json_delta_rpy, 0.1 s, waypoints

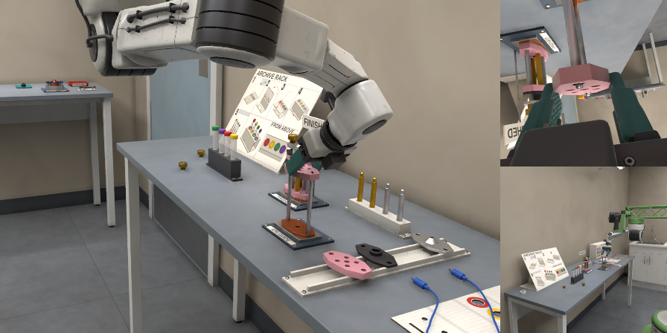R 671 -68 987, -5 76 -64, -100 -7 -1, 50. Base. Camera 144 -970 1277, 39 88 -27, 92 -40 3

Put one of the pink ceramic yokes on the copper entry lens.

{"arm": {"position": {"x": 0.0, "y": 0.0, "z": -30.0}, "rotation": {"roll": 0.2, "pitch": 0.6, "yaw": 0.1}, "grip": 0.42}, "base": {"forward": 0.6, "left": -0.4, "turn_left": 0.0}}
